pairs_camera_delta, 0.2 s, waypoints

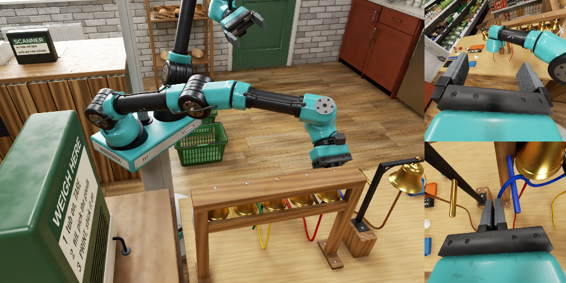R 348 112 816, 17 93 -31, -98 13 -16, 4. L 121 -356 967, 47 67 -57, -81 59 3, 94. Camera 1619, -1 -80 -60

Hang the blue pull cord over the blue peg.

R: position x=-2 y=+22 z=+17 rotation rx=+1.0 ry=-0.3 rz=+0.4 grip=+21 | L: position x=+0 y=+0 z=+0
